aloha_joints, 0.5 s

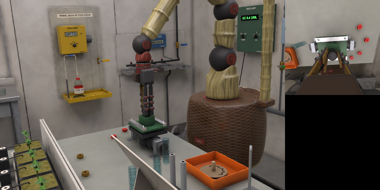R joints 12 -5 36 110 0 39 0, 448 -85 169, -1 0 -100, -21 -98 0, 32. Torso joints 269. Camera 1183 867 513, -59 -78 -23, -79 61 -5
[0.203, -0.080, 0.620, 1.924, 0.001, 0.682, 0.006, 0.24, 0.269]

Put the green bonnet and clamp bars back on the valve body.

[0.203, -0.072, 0.626, 1.922, 0.001, 0.670, 0.007, 0.17, 0.269]
